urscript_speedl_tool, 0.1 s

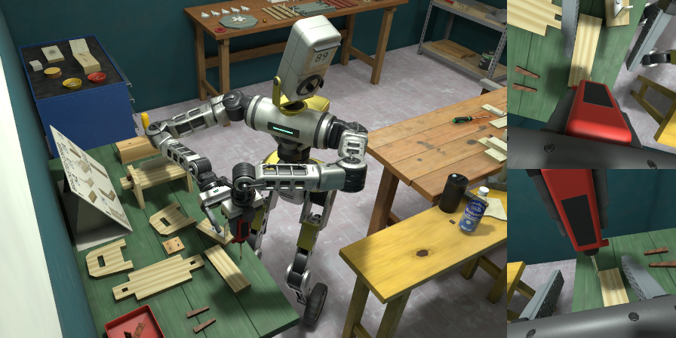R -58 975 949, 49 45 -74, -83 -1 -56, 78. L -25 941 897, -5 100 7, 83 0 56, 42. Base. Camera 1988, 1 63 78, 100 -1 0

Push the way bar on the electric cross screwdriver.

speedl(in_tool([-0.193, -0.011, -0.097, 0.21, -0.32, -0.15]), a=5) # right
rq_move(74) # right
speedl(in_tool([0.099, 0.015, -0.128, 0.05, 0.01, -0.86]), a=5) # left
rq_move(181) # left
set_base([0.000, 0.000, 0.00])
